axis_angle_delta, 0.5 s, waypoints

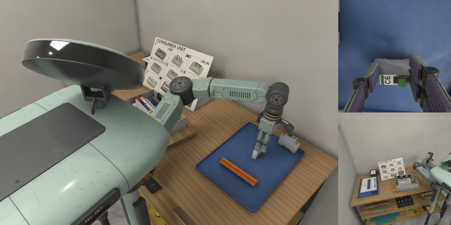R 689 -267 76, 0 0 -100, -100 1 0, 44. Base. Camera -88 -453 829, 57 53 -63, 65 -76 -4

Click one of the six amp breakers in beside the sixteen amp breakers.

position: -0.4 1.0 5.0; rotation: -0.01 0.12 -0.99 0.2; gripper: 3.5
base: 0.0 0.0 0.0
